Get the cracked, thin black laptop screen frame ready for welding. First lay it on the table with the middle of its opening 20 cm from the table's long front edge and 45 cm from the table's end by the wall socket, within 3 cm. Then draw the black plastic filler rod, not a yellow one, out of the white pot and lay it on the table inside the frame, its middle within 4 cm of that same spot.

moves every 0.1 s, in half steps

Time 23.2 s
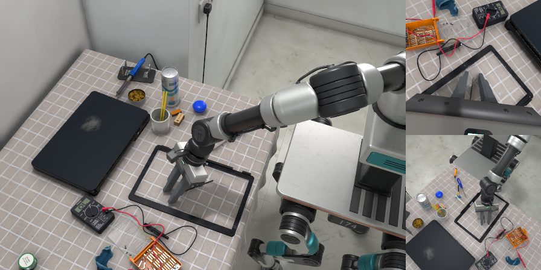C553 R490777402462591482458500591030e579652396

R500496500
R502486502
R505470503
R511440506
R516416507e533436493
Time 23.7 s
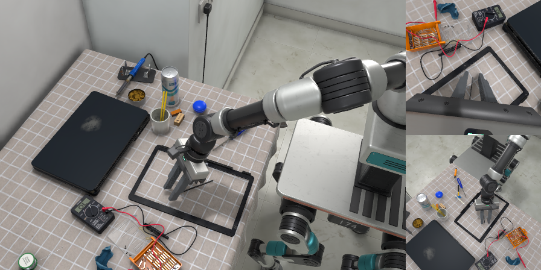C553 R491771402462591482458500591030e580649396

R520402508
R520406508
R516424509
R511446506
R507470503
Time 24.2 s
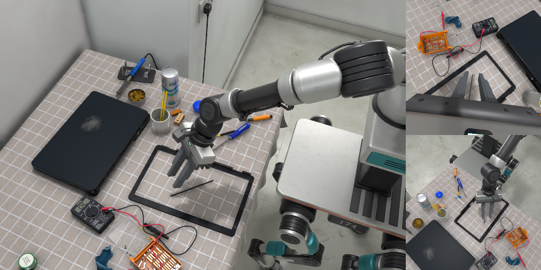C553 R494756403462591482458500591030e587637395

hold
hold
R500498500
hold
hold
